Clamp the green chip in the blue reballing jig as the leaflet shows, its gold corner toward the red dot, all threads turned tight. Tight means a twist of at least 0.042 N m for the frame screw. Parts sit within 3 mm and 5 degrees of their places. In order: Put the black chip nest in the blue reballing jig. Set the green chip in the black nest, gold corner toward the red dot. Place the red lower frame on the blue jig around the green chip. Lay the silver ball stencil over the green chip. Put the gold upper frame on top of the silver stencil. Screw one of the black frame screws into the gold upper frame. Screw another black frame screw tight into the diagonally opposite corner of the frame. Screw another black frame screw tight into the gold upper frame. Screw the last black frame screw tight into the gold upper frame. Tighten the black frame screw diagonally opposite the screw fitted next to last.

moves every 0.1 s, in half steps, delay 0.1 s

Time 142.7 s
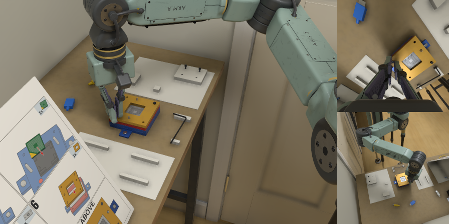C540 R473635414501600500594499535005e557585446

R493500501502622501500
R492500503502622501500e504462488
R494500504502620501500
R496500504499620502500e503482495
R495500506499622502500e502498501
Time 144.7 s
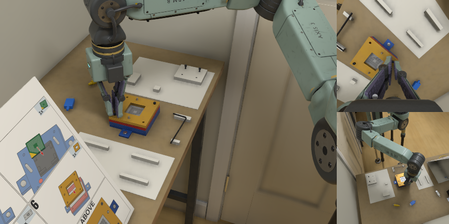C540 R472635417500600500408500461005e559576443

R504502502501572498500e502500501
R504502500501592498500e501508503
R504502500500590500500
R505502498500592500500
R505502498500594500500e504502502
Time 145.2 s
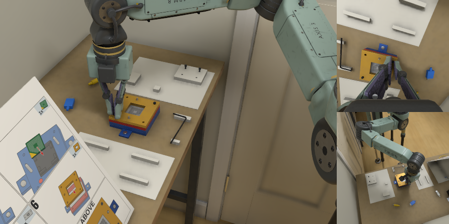C540 R473635417500600500401500515005e559576443

R504502497500592500500e500510504
R504502497500584500500
R503502499500556500500
hold
hold
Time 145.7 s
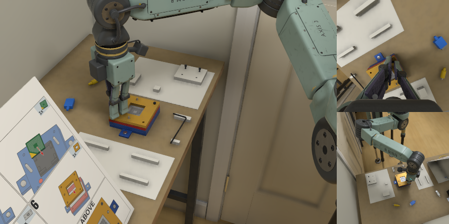C540 R474635417500600501435499576005e560574443

hold
R500502500500500500510
R500502500500500500507
hold
hold
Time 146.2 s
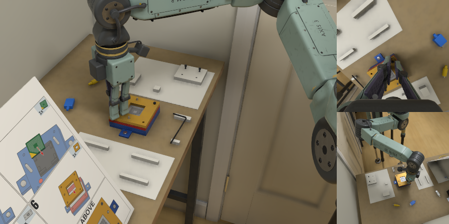C540 R473635417500600500437500578012e560574443

R502494501500496500500
R503480504500488500500
R512472517500468500500
R530476539500438500500
R544488560501412498504
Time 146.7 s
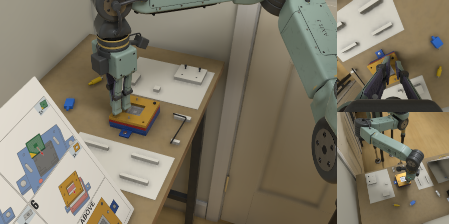C540 R476631420500600500421500561013e564574444

R549496567501402498500
R552500571500398500500e557544520
R556500572500396500500e556546517
R554500572501398498500
R553500569501398498500e554520504
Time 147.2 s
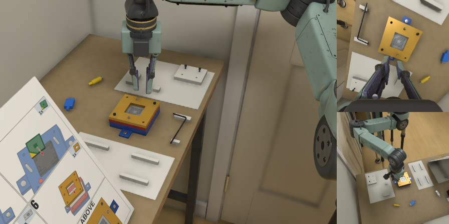C540 R488630437499600500401499487017e576582448

R553500569501398498500e555500498
R554500572500396500500e553504497
R554500572500396500500e550496494
R552502571500398500500e548498493
R554500572503398499500
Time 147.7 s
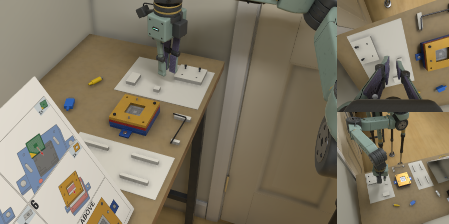C540 R502630455500600500449499414017e590585448

R553500569503398499500e539500493
R547504562500408500500e536494491
R538506553500422500500
R528514538500444500500
R516518521501470498500
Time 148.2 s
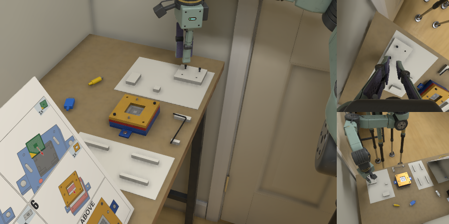C540 R514631470499600499526500403017e599585446

R508516511501488498500
R503508504
hold
hold
R500510500
R500520500
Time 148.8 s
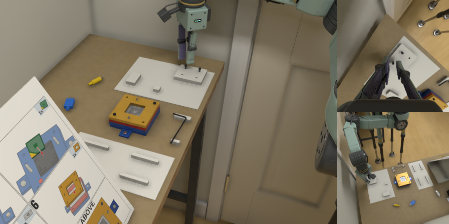C540 R515633472500600500534500406017e601587446

R501524498
R500518500
R500512500
R500504500502500501483
hold
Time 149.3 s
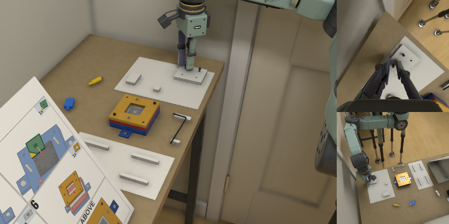C540 R515638472500600500534500406017e601590446

hold
hold
hold
hold
hold
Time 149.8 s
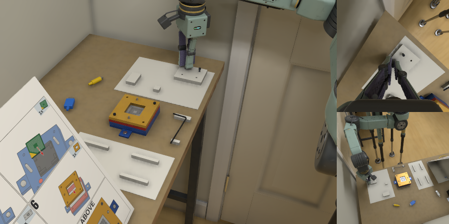C540 R515638472500600501534501406006e602590446

hold
R500498500
R500486500
R499470497500494500500
R491454482500464500500
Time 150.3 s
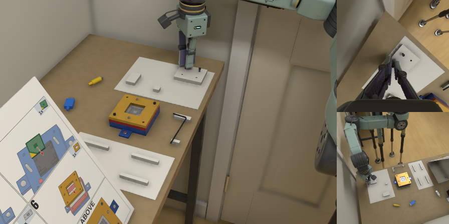C540 R515636472500600501534501406005e601588446

R481448462498428499500e487466496
R472462439498406499500e482464496
R464478424500398500500e480480499
R461494418500398500500
R461500418498398499500
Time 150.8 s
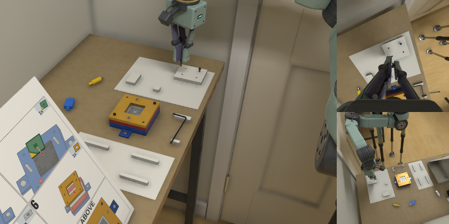C540 R509627459500600501586501449005e597583446

R461500418498398499500e467490504
R461500418498398499500e466482501
R460500415500396500500e460494505
R461502418497400501500
R461502416498396499500
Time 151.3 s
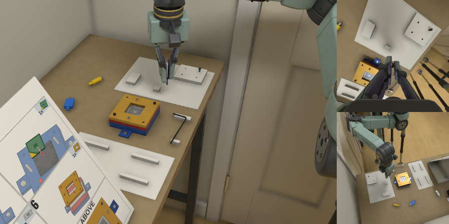C540 R499627438500600500593500536005e587583447

R461500416500396500500e446490500
R461500418500400500500e448480496
R462498419497402501500e441494497
R469500433497416501500
R475502447500434500500
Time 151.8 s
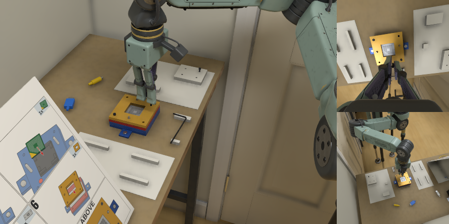C540 R489627417500600500530500595005e572583447

R482506464500456500500
R487510476500474500500
R496510491499488502500
R499504497
hold
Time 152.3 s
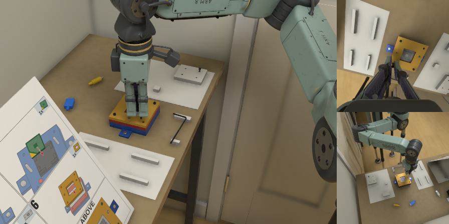C540 R486629410500600500502500600005e567585447

hold
hold
R503502499
R504504500
R504506500
R504508500
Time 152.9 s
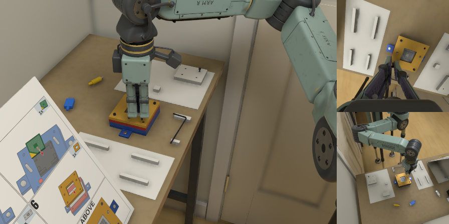C540 R487629410500600500501500600005e568585448

R504510500501502498500
R502510501
R500510500
R500512500
R500512500
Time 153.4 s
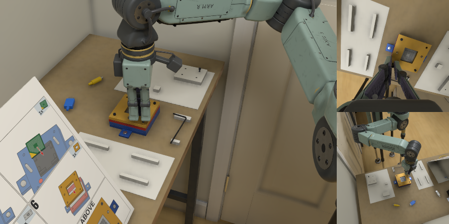C540 R487632410500600500502500600005e568586448

R500510500
R500510500
R500508500
R500508500
R500506500
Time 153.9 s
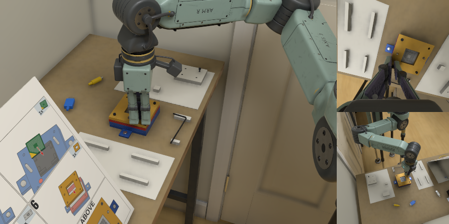C540 R487634410500600500502500600005e568587448

R500504500
R500500500
hold
hold
hold
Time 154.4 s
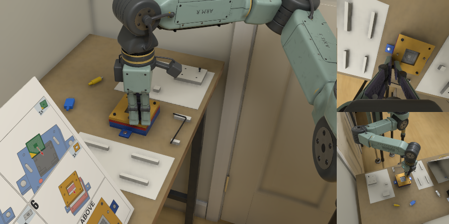C540 R487635410500600500502500600005e568588448

hold
hold
R501500503500546500500
R500500504500594500500
R502500505500618500500
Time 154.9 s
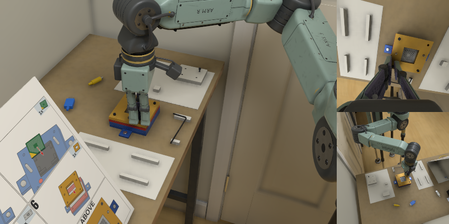C540 R487635410500600500523500597005e568587448

R504500506500616500500
R504500504500620500500
R504500504500622500500
R505500503500620500500
R506500501500618500500e509486496
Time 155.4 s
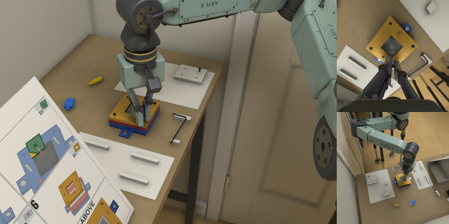C540 R489635412500600499598500518005e573576446

R506500501502616501500
R505500498500618500500e504500500
R506500496500620500500e505494498
R504500496500620500500e500512504
R504500496500618500500e500500500
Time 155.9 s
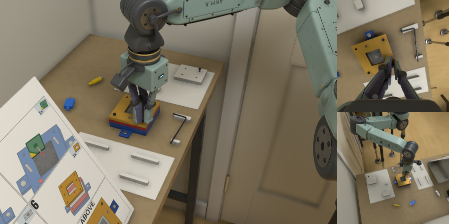C540 R490635411499600500566501425005e574575445

R503500495500620500500e498510504
R501500494500620500500e498496499
R501500494498618499500e496498498
R499500493498620499500e496496498
R498500495500620500500e493506501
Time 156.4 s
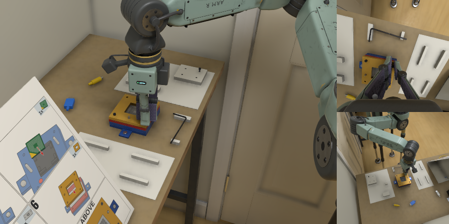C540 R490635410500600500478500403005e574575445

R496500494500618500500e493502501
R496500496500616500500e495494497
R496500496500620500500e492498498
R495500497500618500500e494500499
R494500499500620500500e492508503
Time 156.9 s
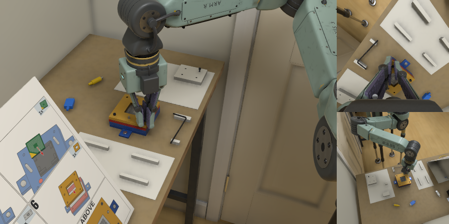C540 R489635409500600500404500471005e572575445

R494500499500620500500
R493500501500618500500e500474491
R495500502500610500500
R496500503500570500500
R497500501500530500500
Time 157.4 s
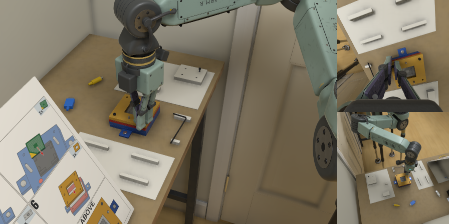C540 R488635409501600500426500567005e571570443

hold
hold
R500500500499500502510
R500500500499500502507
hold
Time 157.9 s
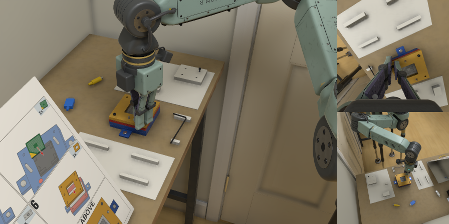C540 R488635409500600500428500569009e572570443

hold
R500500500500492500500
R503498499500452500500
R504498500500408500500
R506498501500382500500
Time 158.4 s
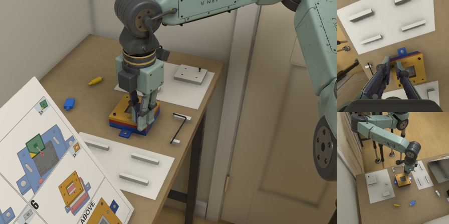C540 R488634409500600500410500543013e572573444

R506500501502376501500
R504500502500378500500e495548515
R503502504500378500500
R503502504500378500500
R501500503500378500500
